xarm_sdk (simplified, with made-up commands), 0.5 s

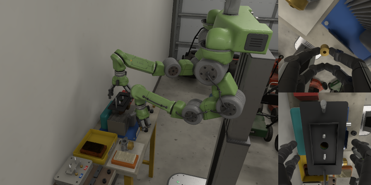R 551 9 1082, 0 -1 -100, -100 0 0, 115, tips 18 -66 147, 18 65 147, -18 66 147, -18 -66 147. L 387 78 945, -12 -10 -99, 64 -77 0, 12, tips 19 14 146, 18 -15 146, -18 -5 143, -18 6 143. Base. Camera 156 1040 1771, 23 -83 -51, -96 -27 0
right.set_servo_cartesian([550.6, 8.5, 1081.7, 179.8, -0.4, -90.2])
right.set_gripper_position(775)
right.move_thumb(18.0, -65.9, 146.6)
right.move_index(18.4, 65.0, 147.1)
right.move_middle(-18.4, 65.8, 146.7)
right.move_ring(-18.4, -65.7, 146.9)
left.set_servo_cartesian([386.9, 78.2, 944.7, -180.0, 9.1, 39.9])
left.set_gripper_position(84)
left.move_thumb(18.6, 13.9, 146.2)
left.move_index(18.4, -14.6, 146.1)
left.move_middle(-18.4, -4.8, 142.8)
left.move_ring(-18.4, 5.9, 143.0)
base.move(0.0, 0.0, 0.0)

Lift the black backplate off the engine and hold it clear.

right.set_servo_cartesian([550.4, 9.5, 1080.0, 179.9, 0.2, -90.3])
right.set_gripper_position(779)
right.move_thumb(18.0, -65.8, 146.7)
right.move_index(18.4, 65.4, 147.0)
right.move_middle(-18.4, 66.1, 146.7)
right.move_ring(-18.4, -66.0, 146.8)
left.set_servo_cartesian([370.6, 83.4, 897.9, -180.0, 8.7, 33.4])
left.set_gripper_position(0)
left.move_thumb(18.6, -4.4, 138.0)
left.move_index(18.4, 11.1, 133.8)
left.move_middle(-18.4, 10.7, 134.2)
left.move_ring(-18.4, -9.3, 134.5)
base.move(0.1, -0.1, 0.0)
